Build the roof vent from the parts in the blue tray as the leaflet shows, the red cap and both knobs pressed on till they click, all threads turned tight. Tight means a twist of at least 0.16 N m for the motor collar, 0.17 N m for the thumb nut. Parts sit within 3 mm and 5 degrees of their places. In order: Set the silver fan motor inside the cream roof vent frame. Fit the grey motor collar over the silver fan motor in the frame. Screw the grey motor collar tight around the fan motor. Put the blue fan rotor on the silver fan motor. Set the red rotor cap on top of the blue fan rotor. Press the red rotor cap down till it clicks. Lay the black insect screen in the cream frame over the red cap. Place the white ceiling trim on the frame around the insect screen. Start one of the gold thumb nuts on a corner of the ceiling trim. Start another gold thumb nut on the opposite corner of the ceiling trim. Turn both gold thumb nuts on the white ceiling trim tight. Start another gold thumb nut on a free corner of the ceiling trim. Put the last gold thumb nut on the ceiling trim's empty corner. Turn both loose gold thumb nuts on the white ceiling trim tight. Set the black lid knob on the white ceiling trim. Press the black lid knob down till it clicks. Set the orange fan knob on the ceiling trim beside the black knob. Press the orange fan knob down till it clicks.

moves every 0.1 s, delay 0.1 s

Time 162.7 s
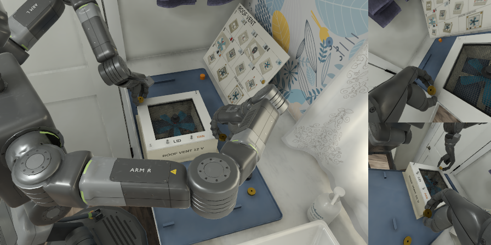C547 R528671401500600500413500548018t515528624i523561626m506561625r490542556l478542551e510618328 L460676446500600500467500406030t515476625i524431625m507431625r490460566l478461559e411589477

R487497521500479499500
R491504513500488500500e499499523
R495506505500494500500e499501511
R498503501e500502505
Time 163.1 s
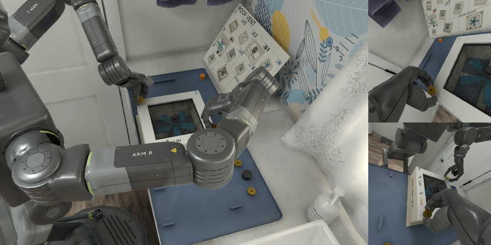C547 R524672407500600500404500529018t515528624i523561626m506561625r490542556l478542551e510618338 L460676446500600500467500406030t515476625i524431625m507431625r490460566l478461559e412588477

Re500502501
hold
hold
R497501501498500500500
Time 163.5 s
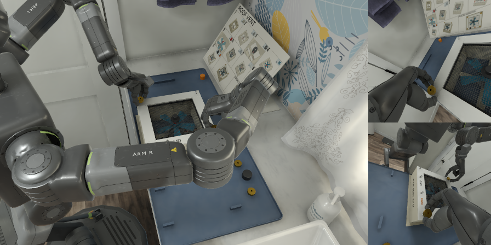C547 R524672407500600501404500528018t515528624i523561626m506561625r490542556l478542551e510618338 L460676446500600500467500406030t515476625i524431625m507431625r490460566l478461559e412588477

R496504502497500501500
R497506502
R498506501
R499506500
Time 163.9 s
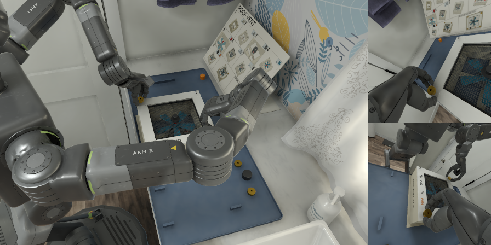C547 R523675408499600498404500528018t515528624i523561626m506561625r490542556l478542551e510619340 L460676446500600500467500406030t515476625i524431625m507431625r490460566l478461559e412588477

R499505499
R499504499
Rm500496499r500501500
hold
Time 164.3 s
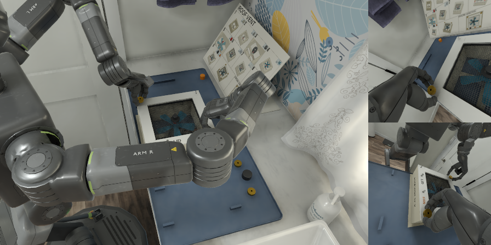C547 R523676407499600498404500528018t515529624i523561626m506561625r490543556l478542551e510620340 L460676446500600500467500406030t515476625i524431625m507431625r490460566l478461559e412588477

Rt500509498
hold
R498498501500508500500
R498499501500521499500
R499499501500536499500e501494464
R499499500500548500500
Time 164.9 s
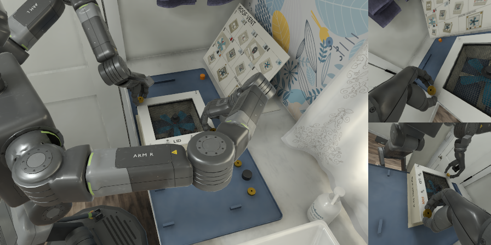C547 R523676407500600498411501546018t514528624i523561626m506561625r490543556l478542551e510620332 L460676446500600500467500406030t515476625i524431625m507431625r490460566l478461559e412588477

R499499500501553500500
R500499500501554500500t501511497i500495498m500495498e493488454 Le500502500
R500498501501551500500t502513497i499494498m500493498
R499499501501544500500m500493497e492476476
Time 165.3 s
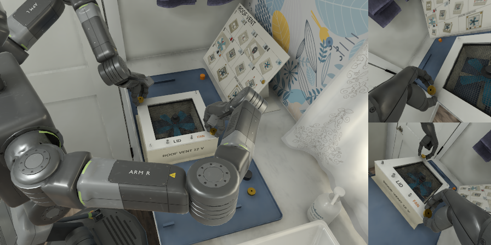C547 R523676407498600499465501594017t514529624i524560625m506562626r490543556l478542551e508615314 L460676445500600500467500406030t515476625i524431625m507431625r490460566l478461559e411589477

R499499500500539500500t501511497
R500499500500536500500t501510498i499496499m500495498
R499499500500534500500t501509497e496483498
R499499500500533500500e498493498
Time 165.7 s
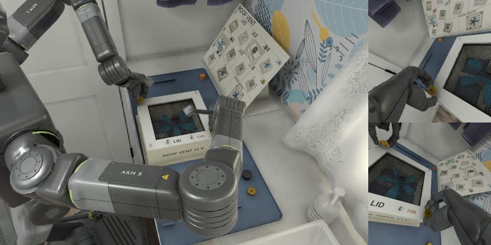C547 R524676408498600500518500598018t514529624i523560625m507562625r490543556l478542551e506605310 L460676446500600500467500406030t515476625i524431625m507431625r490460566l478461559e412589477

R499499500500533500500t502509498e501506499
R499499500500537500500e504517502
R499499500500542499500e507524509
R499499500500548499500t502511498i499494498m499493498
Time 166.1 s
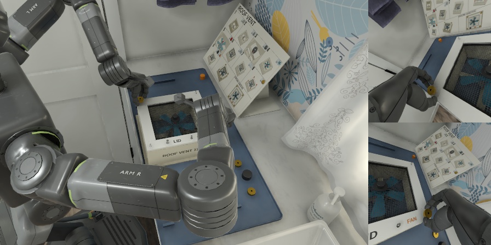C547 R524676407498600501562500578018t514529624i523561626m507562626r490543556l478542551e507611311 L460676446500600500467500406030t515476625i524431625m507431625r490460566l478461559e412588477

R499499500501553499500t502512497m499493497
R499499500501556500500t502513497i499493498m499492497e506497546
R499499500500556500500
R499498500499556500500m500493497e500492556
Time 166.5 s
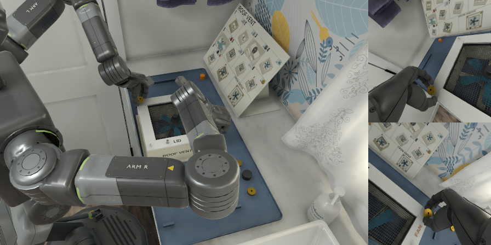C547 R524677407500600503599500516017t514529625i523560625m506561625r490543556l478542551e510612328 L460677446500600500467500406030t515476625i524431625m507431625r490460566l478461559e412589477

R498498500500557500500
R498499499500557500500e495497549
R498499499500557500500e490487550
R498499500499557500500t502511497i499495498m500494498e486480547
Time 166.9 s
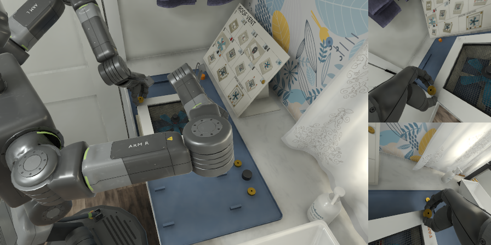C547 R524676407502600502580500441017t515529625i524560626m506561625r490543556l478542551e508609348 L460676446500600500467500406030t515476625i524431625m507431625r490460566l478461559e412588477

R498499500499557500500t502512497i499494498e485485542
R498498500500554500500t502513496m499493497e488495533
R498499500500547500500m499493497e489497527
R498499500500534500500e488490520
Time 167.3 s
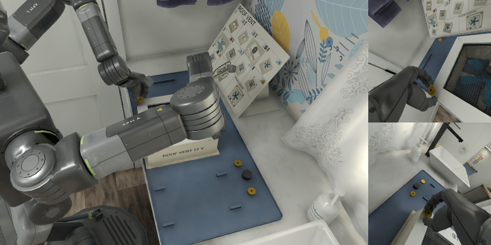C547 R524677407503600500516499401017t515529624i524560626m506562626r490543556l478542551e502605362 L460676446500600500467500406030t515476625i524431625m507431625r490460566l478461559e412589477

R498498500501518500500
Rt501509498i499495498m500495498
Rt501510498i499494498m500494498
Rt501511497
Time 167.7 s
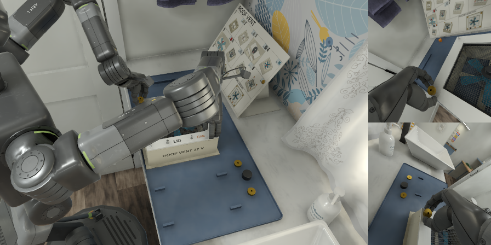C547 R524676407503600500492500400017t515529624i524561625m506562625r490543556l478542551e500602365 L460676446500600500467500406030t515476625i524431625m507431625r490460566l478461559e412588477

Rt501510497
Rt500504499i499498499m500498499
Rt500499500i500501500m500501500
Rt500499500i500501500
Rt500498500i500501500m500502500
Rt500498500i500502500m500502500
Rt500496500i500505500m500505500
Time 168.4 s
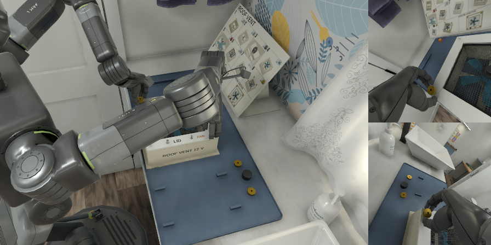C547 R523676407502600500492500400022t515527624i524563626m506564626r490543556l478542551e501602365 L460676446500600500467500406030t515476625i524431625m507431625r490460566l478461559e412588477

Ri500507500m500505500r500500503l500500503
Rt500499500i500505500r500499504l500499504
Rr500498507l501498506
R499499499500499500500
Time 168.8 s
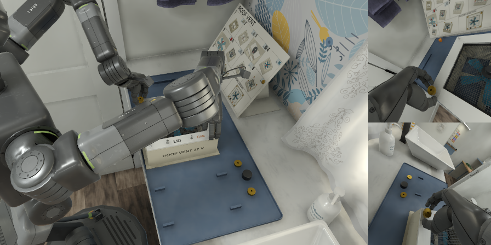C547 R523676407502600500493500400030t515524624i524570626m507569626r490542561l478540555e501602365 L460676446500600500467500406030t515476625i524431625m507431625r490460566l478461559e412589477

R500497499500488500500r500500503l500500502e498492499
R500495499501474500500r500500502l500500502
R500494500501459499500
R500494499501449499500
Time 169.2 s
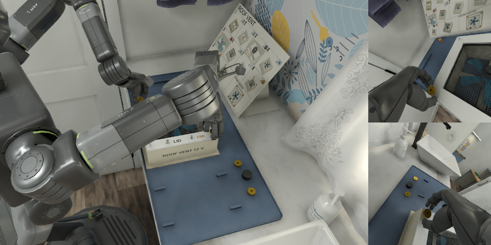C547 R524675407503600501526501403030t515524624i524570626m507569626r490541565l478540559e500597361 L460676446500600500467500406030t515476625i524431625m507431625r490460566l478461559e412589477

R500496499501445499500r500499501l501499501
R500498499501443499500e509492461 L499499499500499500500
R500499500500443499500e513505454 L500498499500490500500
R500499500500443499500 L500497500500478500500e511508495
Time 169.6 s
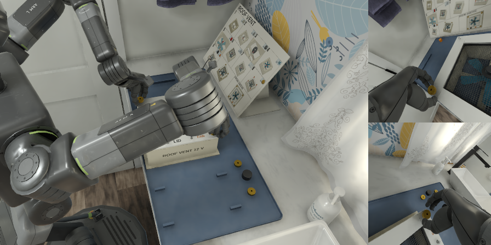C547 R524674408501600504587501451030t515524624i524570626m507569626r490540566l479539560e504594346 L459676446500600500472500404030t515476625i524431625m507431625r490460566l478461559e412589476

R500499500500444499500 L500496499500466500500
R499498500501444499500e506514443 L500495500500459500500
R499499500500443499500 L499498500500454500500
R499499499500443498500 L499501500500454500500e516511488
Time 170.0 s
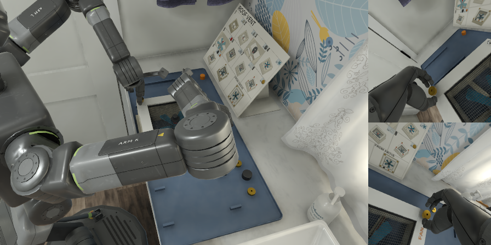C547 R524675408499600504596500529030t515524624i524570626m507569626r490540566l479539560e506599324 L460675446500600499526499403030t515476625i524431625m507431625r490460566l478461559e419593472

R499498500501449498500 L498503499500462501500e513492480
R499499500501456499500 L498502500500472501500e510469465
R499499500500461500500 L499501501500479500500e507462459
R500499500500465500500 L499500501500486499500e504476471
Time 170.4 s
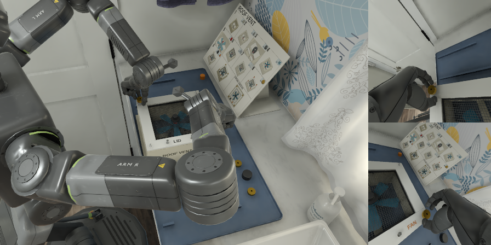C547 R524675407498600503558499581030t515524624i524570626m507569626r490540566l479539560e505601311 L460676445500600500565500424030t515476625i524431625m507431625r490460566l478461559e423585460

R500498501501467499500e501513491 L499499501
R500499501500468499500e504526492 L499499501500499500500
R499499501500467499500
R499499500500465499500
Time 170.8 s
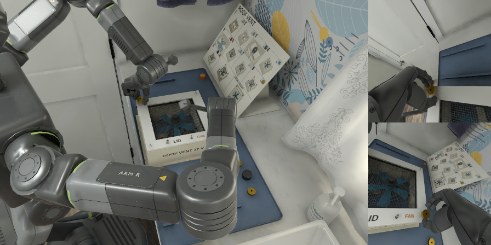C547 R524675408497600502516498599030t515524624i524570626m507569626r490540566l479539560e506609309 L460676446500600500569500428030t515476625i524431625m507431625r490460566l478461559e424583457

R498498500501462499500 L498499500
R497499500500459499500
R497499500500452498500
R498499501500446498500e508514541
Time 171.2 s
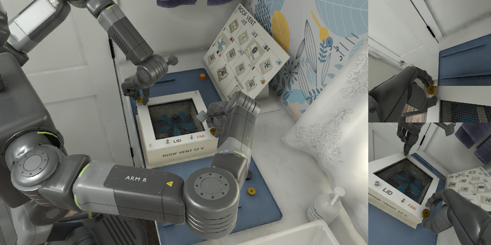C547 R524674407498600501459498591030t515524624i524570626m507569626r490540566l479539560e509617316 L460676446500600500569500428030t515476625i524431625m507431625r490460566l478461559e424582457

R498499501500443499500
R498499501500443499500e504505559
R498501500500442498500
R498502500500444498500
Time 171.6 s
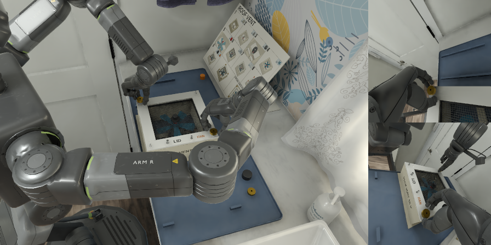C547 R524675408499600501406499534030t515524624i524570626m507569626r490540566l479539560e510620337 L460676446500600500569500428030t515476625i524431625m507431625r490460566l478461559e423582457

R498503499499451498500e493500550
R499502499499462498500
R499500499499480498500
R499500499499493499500
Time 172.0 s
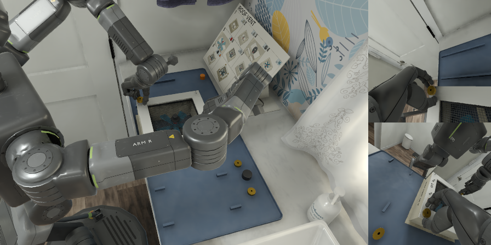C547 R524676408500600501402500482030t515524624i524570626m507569626r490540566l479539560e508620351 L460676446500600500569500428030t515476625i524431625m507431625r490460566l478461559e424582457

hold
R499499500
Rt500501500i500498500m500498500 Lt500498500i500501500m499501500
Rt500505500i500494500m500494500 Lt500494500i500505500m499505500
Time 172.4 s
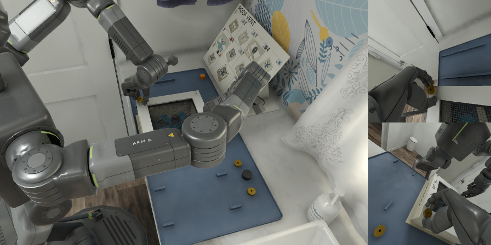C547 R524676407500600500402500481030t515525624i524569626m507569626r490540566l479539560e508620352 L460676446500600500569500428030t515476625i524431625m507431625r490460566l478461559e424582457

R499499500 Li500505500m500505500
Rt500505500i499494500m500494500 Lt500495500i500506500m500505500
Rt500504500 L498499500t500499500i500501500m500501500
Rt500502499i499497499m500497499 Lt501494498i499502499m500503498r500500499l501500499
